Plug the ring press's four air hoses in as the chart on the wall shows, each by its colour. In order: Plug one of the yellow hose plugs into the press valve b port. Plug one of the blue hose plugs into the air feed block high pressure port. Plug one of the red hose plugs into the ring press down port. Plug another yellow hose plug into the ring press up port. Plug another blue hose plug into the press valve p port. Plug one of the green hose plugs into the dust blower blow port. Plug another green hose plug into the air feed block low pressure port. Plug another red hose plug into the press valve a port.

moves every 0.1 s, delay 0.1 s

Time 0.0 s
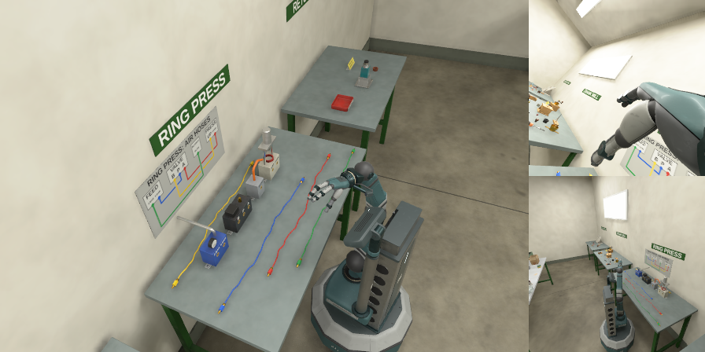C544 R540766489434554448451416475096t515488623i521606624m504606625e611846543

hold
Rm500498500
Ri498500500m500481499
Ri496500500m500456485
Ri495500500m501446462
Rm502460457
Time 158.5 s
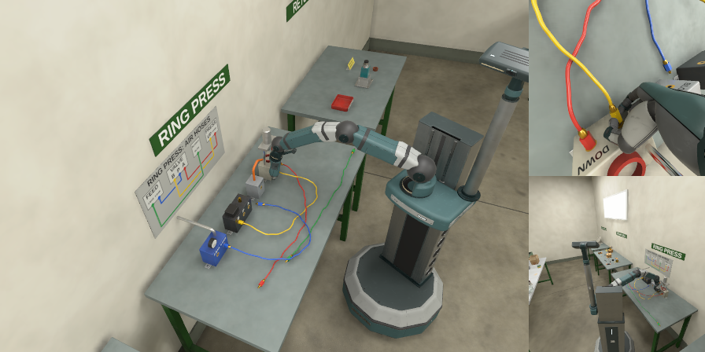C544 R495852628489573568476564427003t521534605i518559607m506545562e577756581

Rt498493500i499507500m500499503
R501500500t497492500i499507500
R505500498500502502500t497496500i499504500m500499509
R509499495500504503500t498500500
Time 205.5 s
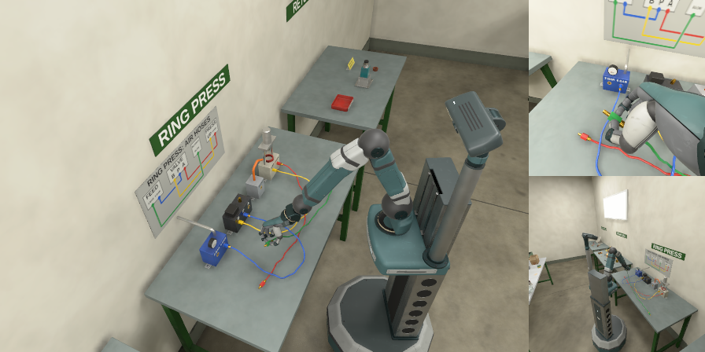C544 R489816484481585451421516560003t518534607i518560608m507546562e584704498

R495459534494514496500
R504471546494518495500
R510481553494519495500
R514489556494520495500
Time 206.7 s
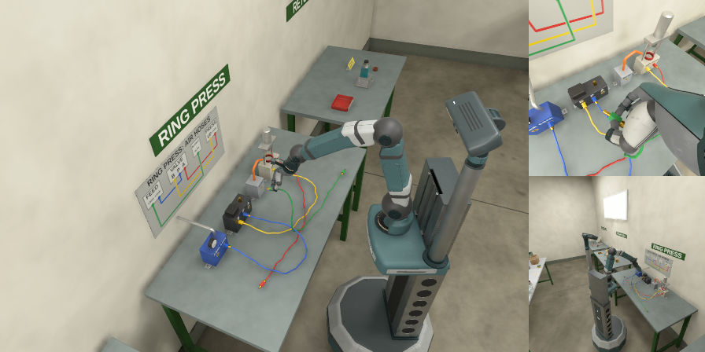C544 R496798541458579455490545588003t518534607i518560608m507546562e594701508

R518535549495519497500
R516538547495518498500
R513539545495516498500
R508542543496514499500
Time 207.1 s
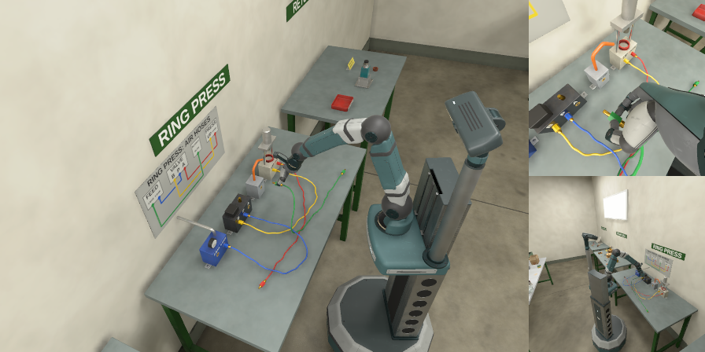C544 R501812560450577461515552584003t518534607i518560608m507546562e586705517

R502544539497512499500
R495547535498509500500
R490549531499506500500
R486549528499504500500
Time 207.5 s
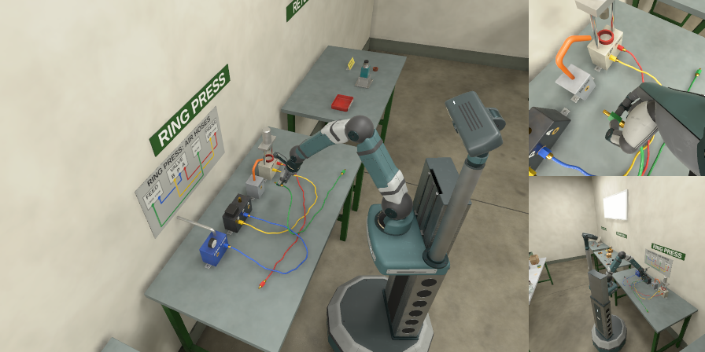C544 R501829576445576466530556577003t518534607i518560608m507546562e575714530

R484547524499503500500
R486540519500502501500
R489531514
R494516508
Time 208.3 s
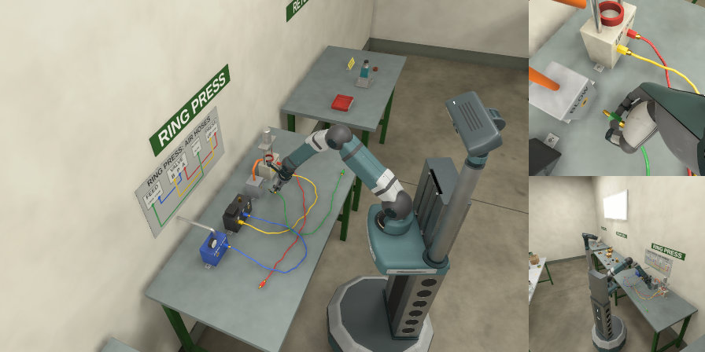C544 R493852588443576469534556575003t518534607i518560608m507546562e561732543

R500499500500500500500t501513492i502487493m500500499
hold
R500500500
Rm500499502
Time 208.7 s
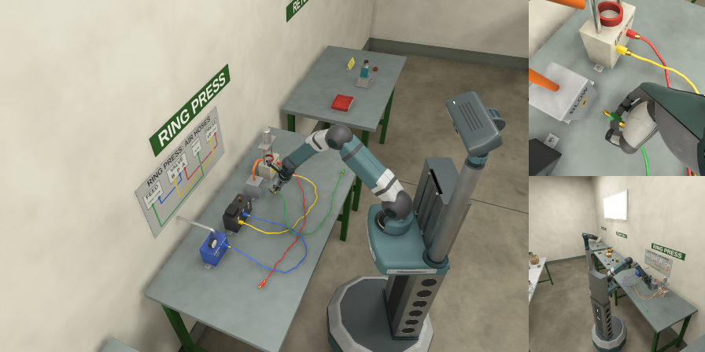C544 R493852588443576469534557575004t518534607i518559608m507546561e562732543

hold
R498499501
R492499504
R487499507
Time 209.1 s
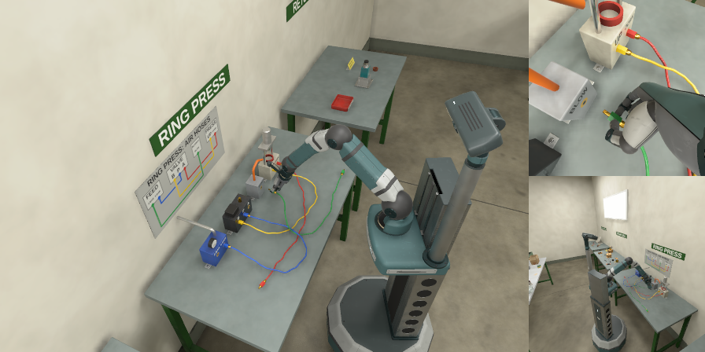C544 R492852588443576469534557575003t518534607i518560608m507545562e561732543

R484501508t502513492i503486492
R486501507t502516490i503484490
R492501504t503519489i504481488
Rt503521487i504480486
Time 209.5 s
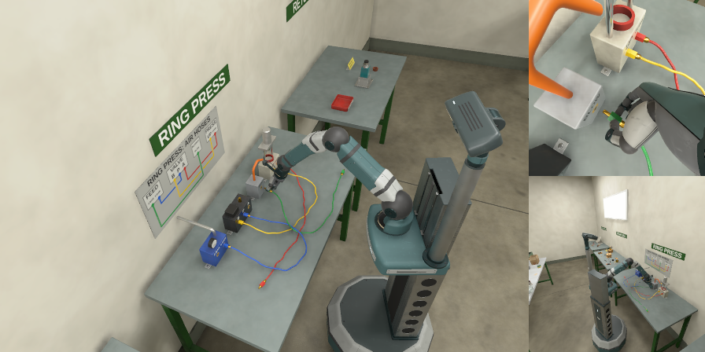C544 R487852591443576468534557575003t518534606i519560608m507545563e559736544

Rt502518489i502482488
Rt502514492i502486491m500501499
Rt502513493i502487492
hold
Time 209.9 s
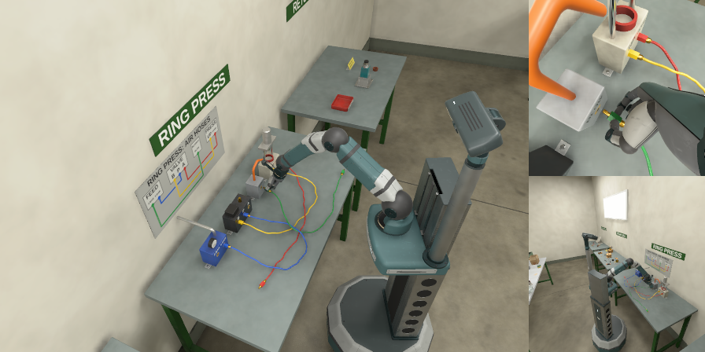C544 R486853591443576468534557575003t518534606i522559608m507545562e559736544

Ri498487492m500500501
hold
hold
R499499501498495495500
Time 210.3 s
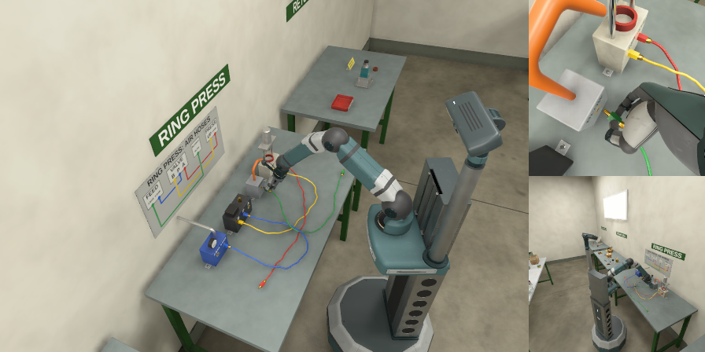C544 R486853591443576468534557575004t518534607i518559608m506546562e559736544

R499497501495491490500
R498497502494489488500
R499498502494490490500
R499498501496493494500t502515492i503486492
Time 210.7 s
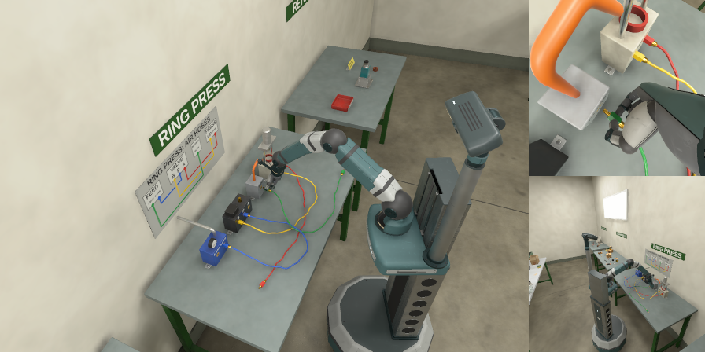C544 R486852591455580459533557575004t518534607i518559608m506546563e557739545

hold
Rt502513493i503487493
R500500500500500500500
Ri501487492
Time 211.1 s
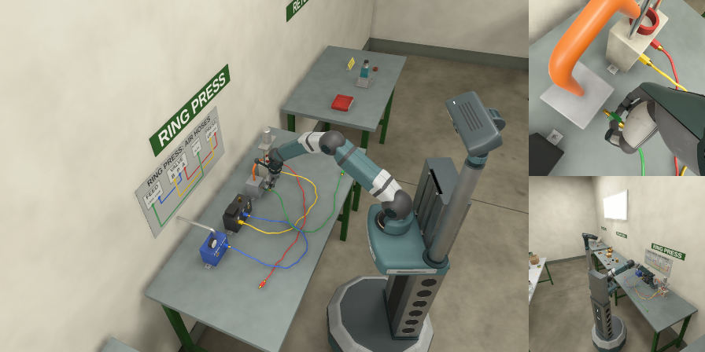C544 R486851591462581454532558575004t518534607i520559608m506546563e556742546

hold
hold
hold
R501500500497500497500
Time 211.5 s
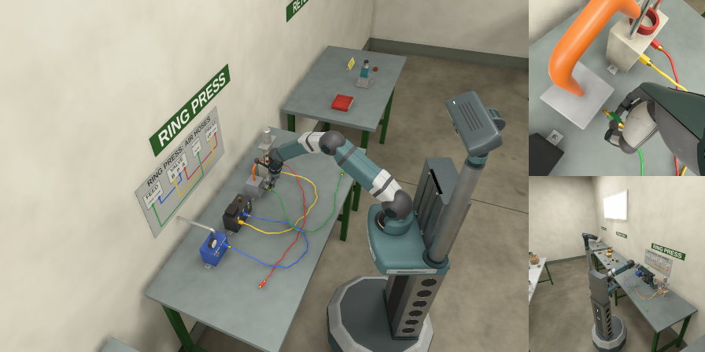C544 R486852591462581454532558575004t519533607i518559608m506546563e556742546

R501500500494500493500
R500500501491499490500
R499500501490499489500
R500500501491499490500t502515491i503487492
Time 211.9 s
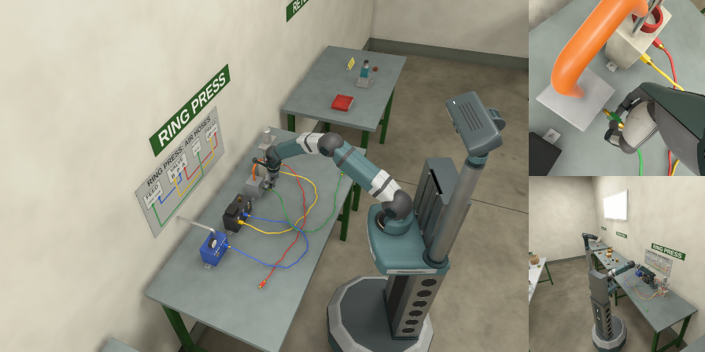C544 R487852591469580449536560571004t519533607i518559608m506546563e554746548

R500500500493500492500t502518489i503484490
R501500500496500496500
Rt501514492i502488493m500500499
hold
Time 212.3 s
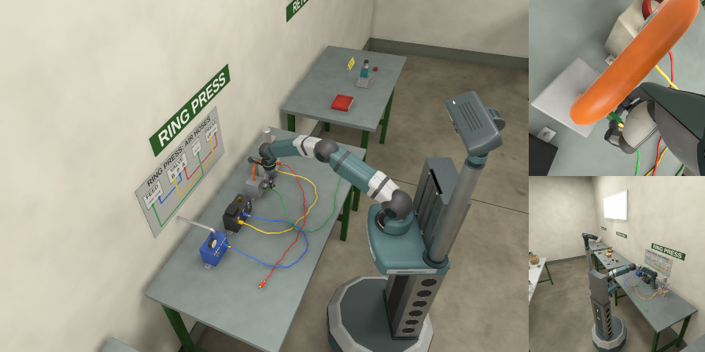C544 R487852591479578441543561566004t519533607i519559608m506546563e552755550

R500499500
Rt502514492
hold
hold
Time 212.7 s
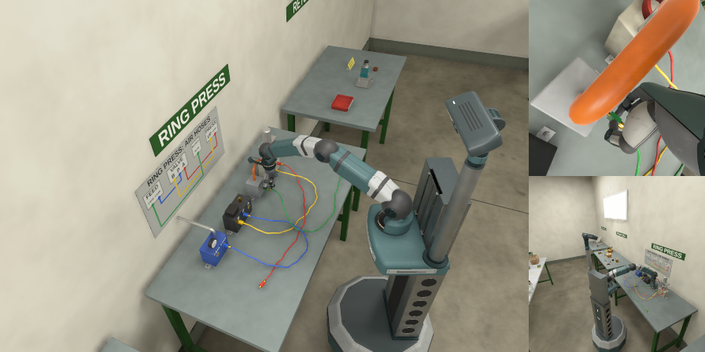C544 R487851591479578441543562566004t519533607i518559608m507546562e552755550

R498500501
R496500501500499500500
R495500501
R495500501
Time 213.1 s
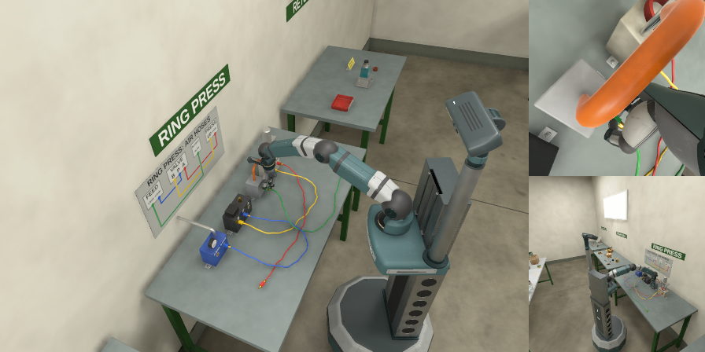C544 R486851591479578441543562566004t519533607i518559608m507546562e551756550

R496500502
R496500502
R496499502
R496499502501499501500t501515491i503486492m500499501
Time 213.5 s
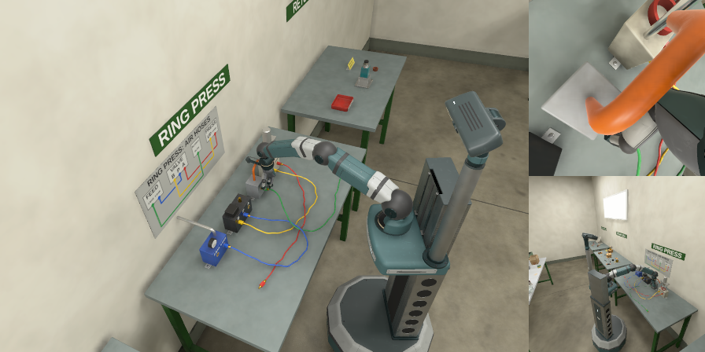C544 R485852592480578441543562566004t519533607i518559608m507546562e551758551

R495500502t502518489i504484489
R495500503501498502500t502521487i504482487
Rt503523485i505479485
Rt504525483i505477483
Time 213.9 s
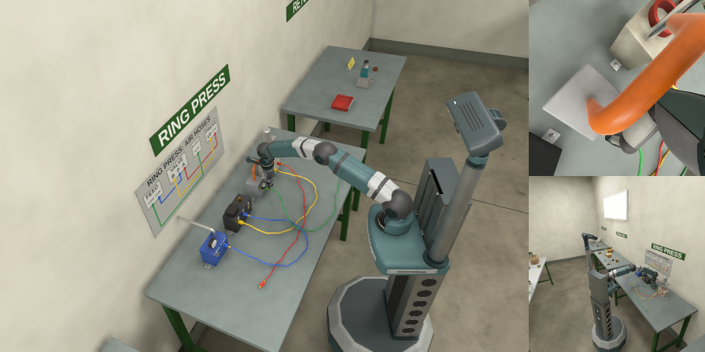C544 R484852592479578441541562567003t517534607i518559608m507545563e551759551

Rt505527480i506475480
Ri506475481
hold
hold
R498499499500500500500
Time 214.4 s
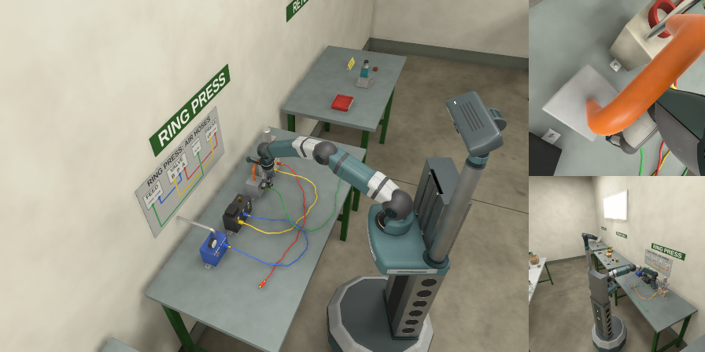C544 R484852592479578441541562567003t517534607i518559608m507545563e551758551

R501499497499501499500
R504500496
R508500495t505526481i506477482
R509499496t504523484i505480485m500501499
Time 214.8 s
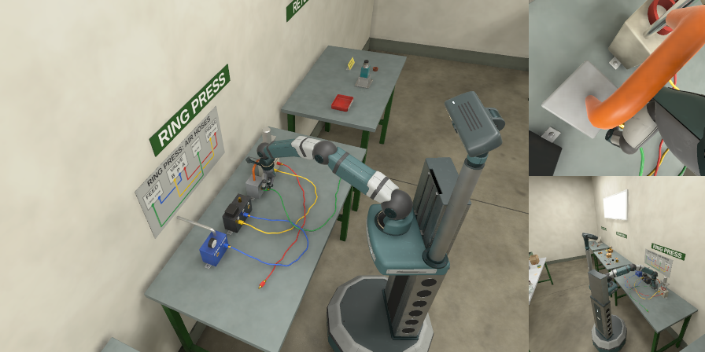C544 R485852591479578441542562567003t518534608i518559608m507545563e551757550

R507499497t504519487i504483489m500501498
R504500498t503515490i503487492
Rt502514491i502488493
R498500501m500500501
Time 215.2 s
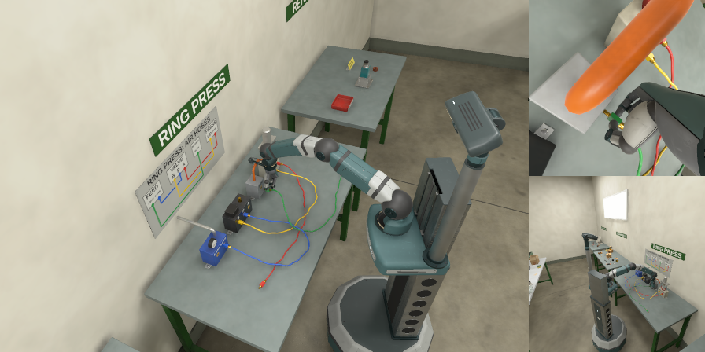C544 R488852590479578441542562567004t518533607i518559608m507546561e552754550

R496500502
hold
R499500500
hold
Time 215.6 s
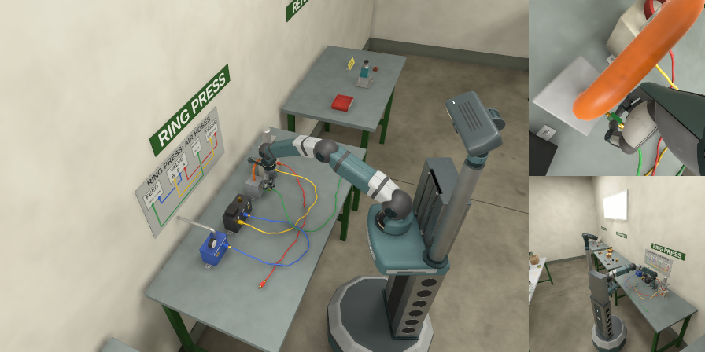C544 R487852590480578441542562567004t518533607i518559608m507546562e552755550

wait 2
R498499502501500501500
R497499503
R496500503501499501500
R496500503501499501500
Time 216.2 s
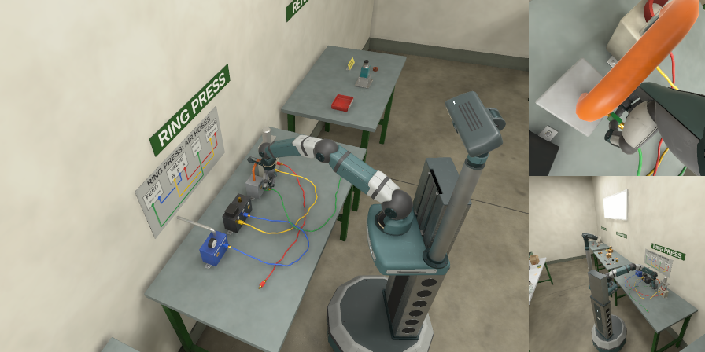C544 R486851591479578441542561567004t518533607i518559608m507546562e552755550

R496500503
R497500502
R497500502
R496500502t503516491i503487492
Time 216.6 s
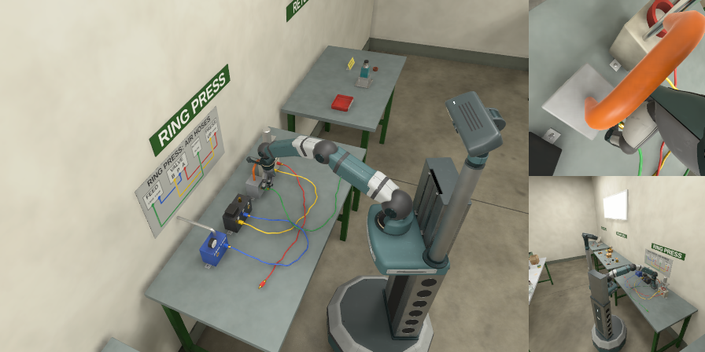C544 R485852592478578442540561568004t518533607i518559608m507546562e551757550

R495500502501500501500t503518489i503484490
R495500502502499502500t504521487i504482488
R496500502t504523485i505480486
Rt504525483i505478483
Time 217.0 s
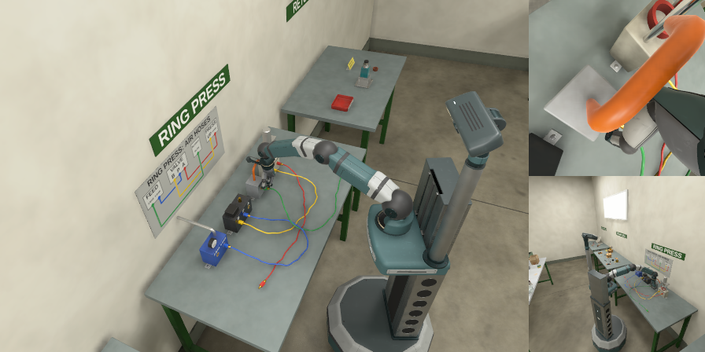C544 R484852592478579442540561568004t518533607i519559608m507546562e551757550

Rt505528480i506476481
hold
hold
R496501502502499502500
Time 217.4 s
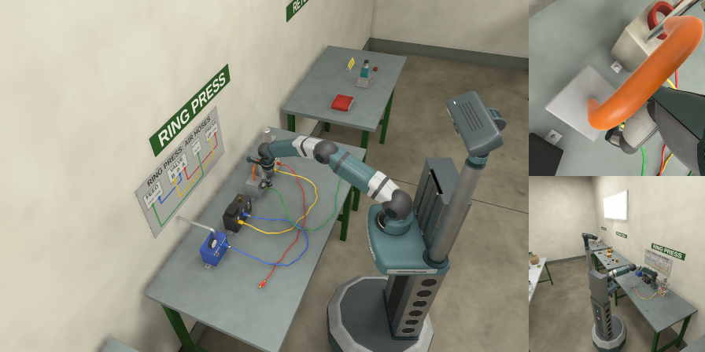C544 R484852592477579443539561569004t518534607i518559608m507546562e551757550

R495501503503498504500
R494500503
R492500504501499502500
R492500504501500501500
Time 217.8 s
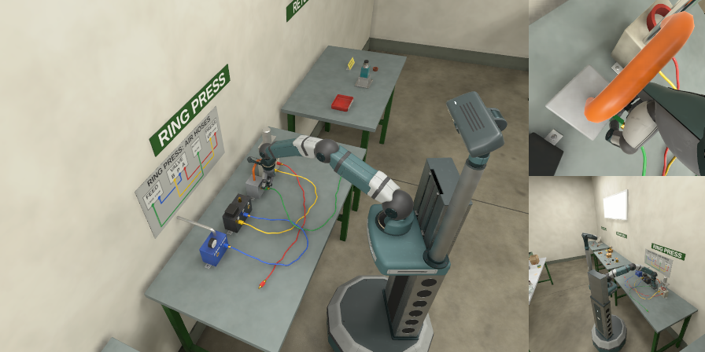C544 R484852593476579444536561571003t517534607i518559608m507546562e552755550

R492500504t505527480
hold
hold
hold
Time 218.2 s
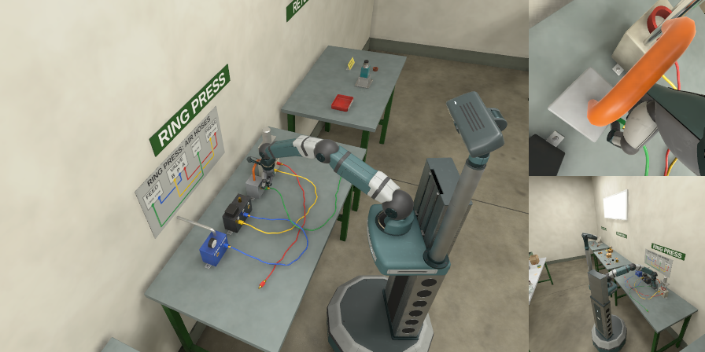C544 R483852593475580445536561571003t515534607i518559608m507546562e551755550

hold
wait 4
R493500503
R492500504
hold
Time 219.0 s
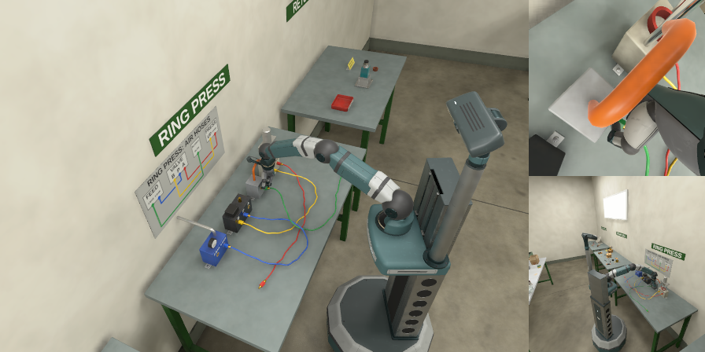C544 R483852593475579445536561571003t514534607i518559608m507546562e551755550

R492500503
hold
hold
hold
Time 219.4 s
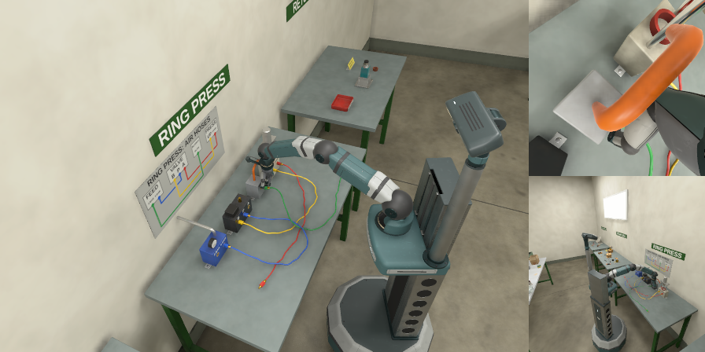C544 R482852594475580445536561571003t514535607i518559609m507546562e551756550

hold
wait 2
R499500501i506475479
R502500499
R505501497
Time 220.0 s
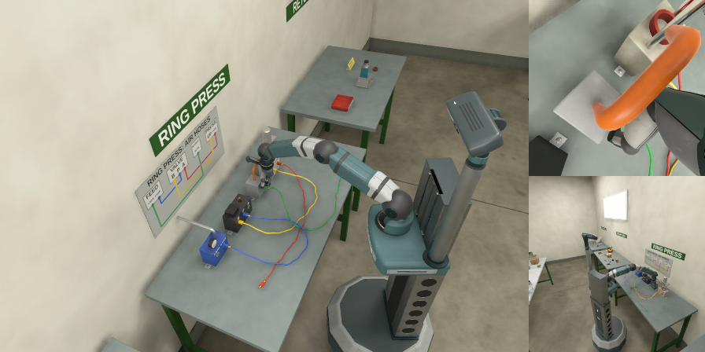C544 R482852594475580445536561571003t515535607i518559609m507546562e551756550

R508500496
R513500494t504523484i505477482
R515501492500501500500t503519488i504480486m500500499
R517502491t502516491i503483489m500500498
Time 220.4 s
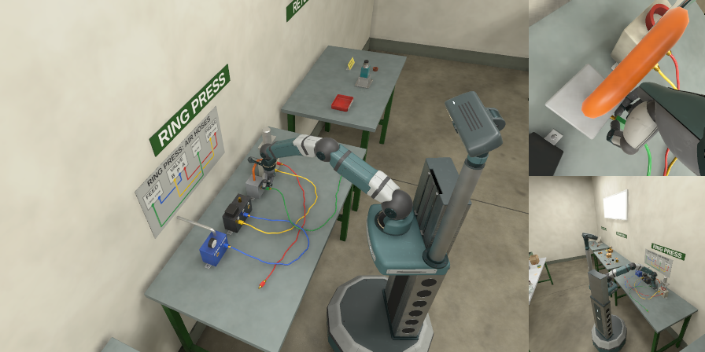C544 R485852592475580445536560571003t516534607i519559609m507546562e553752549

R518501491t502512493i502487491m500500499
R518501491
R516501491500501499500
R510501494m500500502
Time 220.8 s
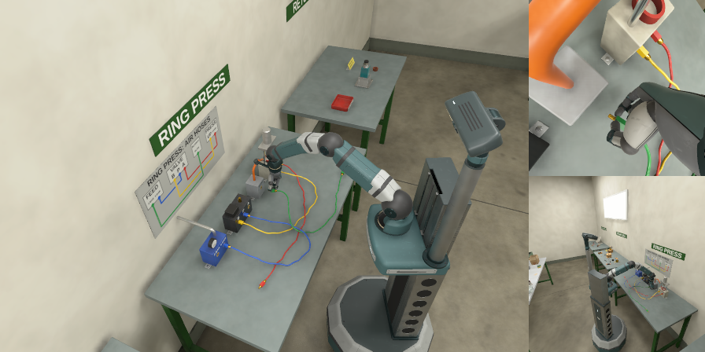C544 R492852589474580445536560571004t516534607i518559608m507546561e556745548

R504500498
hold
R500500500500500500500
R500500500
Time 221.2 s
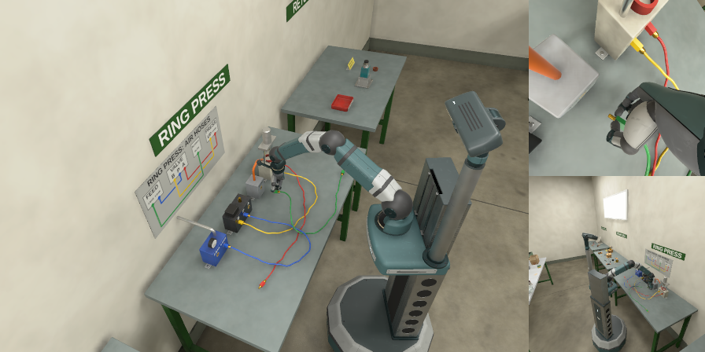C544 R495853587474580445537561570004t516533607i518559608m507546563e557742548

hold
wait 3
R504501502501506501500
R508502504502513503500
R513503505504520504500
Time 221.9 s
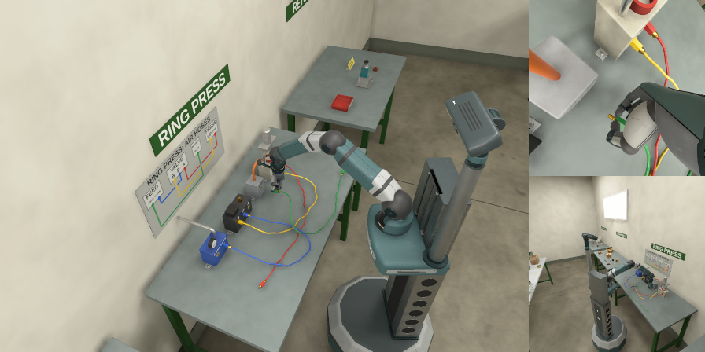C544 R495853588472580446539560570004t516533607i518559608m507546563e557742548

R515504506504523505500
R517505507504525506500
R516505507504526506500
R516506507503526507500
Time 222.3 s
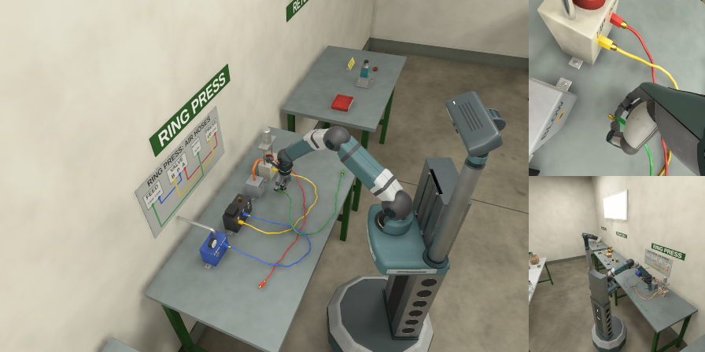C544 R500855591452579462555560558004t516533607i518559608m506546563e561737547

R515505507503525507500t501514492i503485491
R514505506502522506500t501513493i503487492
R512506505502518505500
R508507503501512504500
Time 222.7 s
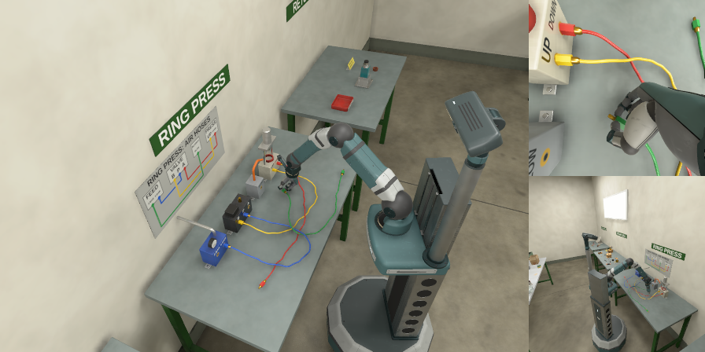C544 R505857595435575486566565539004t515534606i520559608m507546563e564733547

R505508502501507502500i496489493
R502508501500503501500
R501508501t503510495i498490494
Rt500503498i504495497
